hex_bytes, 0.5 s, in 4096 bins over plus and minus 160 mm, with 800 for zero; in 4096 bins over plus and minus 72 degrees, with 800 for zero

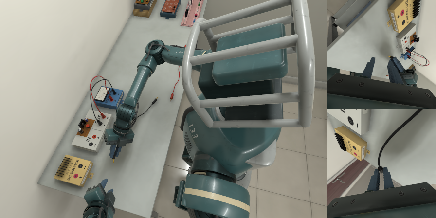R -255 803 255, -37 77 -52, 78 56 28, 12. L -251 758 115, -9 77 64, -38 -62 69, 36. Base. Camera 909, -5 86 51, 100 5 0

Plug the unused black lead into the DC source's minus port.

90E52595280F9024A3FED800800800800800800ABD800800800
